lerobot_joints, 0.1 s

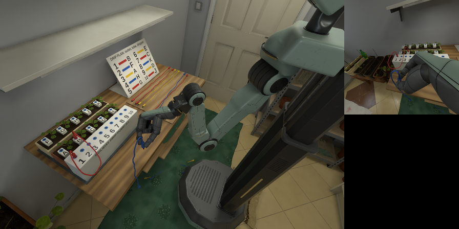R joints -43 19 145 3 -114 65, 404 380 1072, -8 71 -70, 99 -1 -12, 1, tips 20 41 148, 22 69 150, 8 54 75, -13 52 68. Torso joints 571. Base. Camera 174 675 1613, 27 -64 -72, -88 -47 9
{"j1.pos": -42.8, "j2.pos": 19.3, "j3.pos": 145.4, "j4.pos": 3.3, "j5.pos": -113.7, "j6.pos": 64.6, "grip.pos": 1, "thumb_x.pos": 19.9, "thumb_y.pos": 41.3, "thumb_z.pos": 148.5, "index_x.pos": 21.5, "index_y.pos": 68.7, "index_z.pos": 150.3, "middle_x.pos": 8.2, "middle_y.pos": 53.9, "middle_z.pos": 75.4, "ring_x.pos": -13.4, "ring_y.pos": 51.9, "ring_z.pos": 67.5, "t1.pos": 570.7, "forward.pos": 0.0, "left.pos": 0.0, "turn_left.pos": 0.0}

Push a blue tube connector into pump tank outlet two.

{"j1.pos": -50.8, "j2.pos": 19.6, "j3.pos": 144.6, "j4.pos": -13.7, "j5.pos": -113.3, "j6.pos": 63.8, "grip.pos": 0, "thumb_x.pos": 21.4, "thumb_y.pos": 55.3, "thumb_z.pos": 144.4, "index_x.pos": 23.5, "index_y.pos": 55.7, "index_z.pos": 145.6, "middle_x.pos": 8.2, "middle_y.pos": 53.7, "middle_z.pos": 75.9, "ring_x.pos": -13.4, "ring_y.pos": 52.0, "ring_z.pos": 67.6, "t1.pos": 570.7, "forward.pos": 0.2, "left.pos": 0.0, "turn_left.pos": 0.0}
